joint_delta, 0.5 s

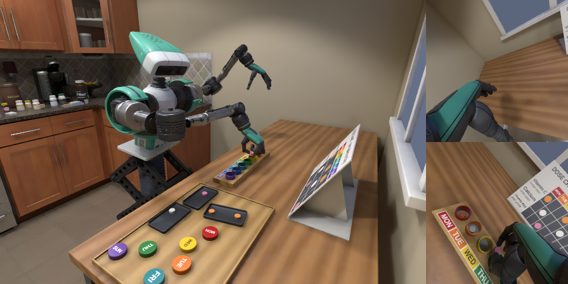R joints 99 22 -90 98 63 -77 66, 519 43 53, -13 -3 -99, 96 23 -14, 6, tips 17 31 107, 18 61 108, 7 44 69, -10 41 61, -22 40 56. L joints 124 85 -72 112 78 -104 45, 431 422 308, 1 0 -100, -91 -42 -1, 96, tips 15 12 123, 21 -106 124, 4 -106 125, -13 -107 122, -28 -104 102. Torso joints 208. Base. Camera 776 -893 464, -41 85 -34, 90 43 0

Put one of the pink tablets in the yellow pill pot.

R497477500482489499516497t500502499i500497499m500500501r500500500l500500500 L500500500500501500500500 B500500500
